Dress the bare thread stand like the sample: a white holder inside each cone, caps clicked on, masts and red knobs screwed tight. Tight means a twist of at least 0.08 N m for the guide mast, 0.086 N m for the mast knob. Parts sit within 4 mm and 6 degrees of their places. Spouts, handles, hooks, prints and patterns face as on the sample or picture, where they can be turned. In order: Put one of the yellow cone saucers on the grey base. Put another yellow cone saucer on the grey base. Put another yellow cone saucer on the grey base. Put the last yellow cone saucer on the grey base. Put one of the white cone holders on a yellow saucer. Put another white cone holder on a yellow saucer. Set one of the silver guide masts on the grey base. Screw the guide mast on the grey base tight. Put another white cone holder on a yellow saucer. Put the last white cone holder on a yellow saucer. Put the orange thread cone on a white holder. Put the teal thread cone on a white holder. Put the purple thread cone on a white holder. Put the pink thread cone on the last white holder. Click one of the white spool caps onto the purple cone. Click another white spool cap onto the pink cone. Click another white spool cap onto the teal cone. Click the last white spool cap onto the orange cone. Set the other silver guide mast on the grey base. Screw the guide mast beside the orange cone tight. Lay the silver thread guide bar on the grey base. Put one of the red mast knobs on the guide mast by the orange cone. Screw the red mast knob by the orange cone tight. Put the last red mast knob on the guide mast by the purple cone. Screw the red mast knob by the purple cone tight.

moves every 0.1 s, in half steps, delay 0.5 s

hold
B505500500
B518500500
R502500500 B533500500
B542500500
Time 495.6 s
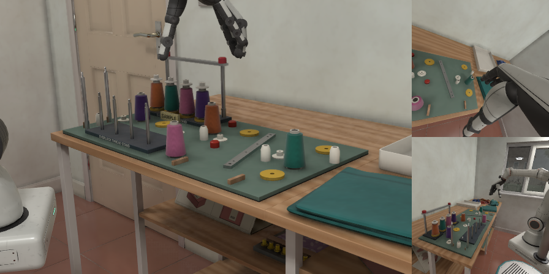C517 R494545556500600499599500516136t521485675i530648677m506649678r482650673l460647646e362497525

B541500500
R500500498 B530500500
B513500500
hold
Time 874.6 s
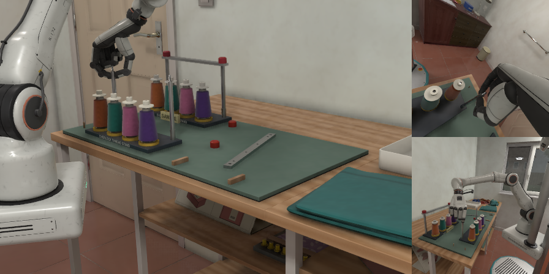C517 R425581677500600499402500520000t524551654i526579656m509562594r486558584l470558576e417500583

R502496496502564498500m500501500r500502499
R502496496502566498500
R503496494502562498500
R501496494502538498500
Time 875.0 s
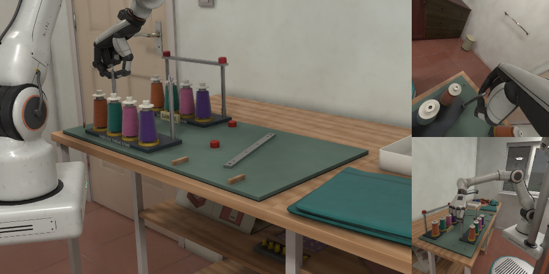C517 R425581677500600499415501553000t521552654i526578656m509562590r486560581l469559573e415494574

Rt509519491i504482490
hold
hold
R498498496502492498500t505510495i502491495
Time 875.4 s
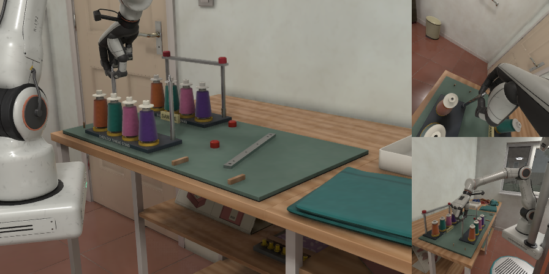C517 R426581677499600499450501587000t519552654i526578656m509564589r486561580l469559572e408487562

R498498496500486498500t500500499i500499500
R498496496500482500500t500499500i500501500
R500496496500480500500t500498500i500501500
R500498498500480500500t500498500i500501499
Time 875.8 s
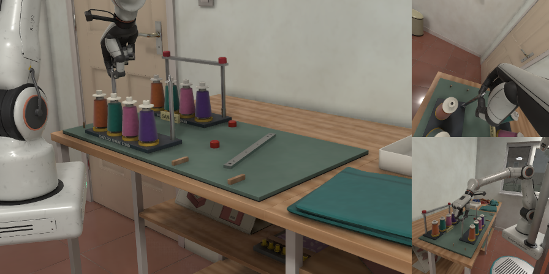C517 R426581677500600499460500592000t519553654i526578656m509564589r486561580l469559572e406485558

R500498498500482500500t500497500i500501499
Rt502492500i499509499m500499506r500497504l501498503
Rt504493500i499511499m500498510r500498504l501496505
R498498498t504496500i499508500m500498511r500497509l501498507
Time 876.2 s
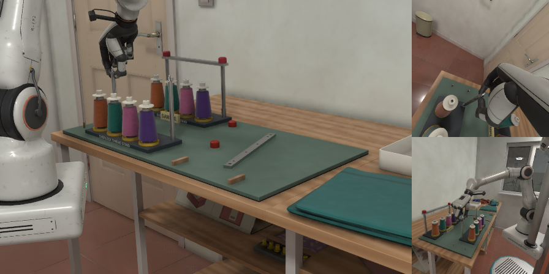C517 R426580677500600500451500587000t519551654i526581657m509564589r486561580l469559572e407486559

Rt503499500i500502500m500500508r500499506l500499505
R500494498t502498500i500500501m500500506
R500476498t501495500i499504500r500500503l500500502
R500454498i499504500l501500502
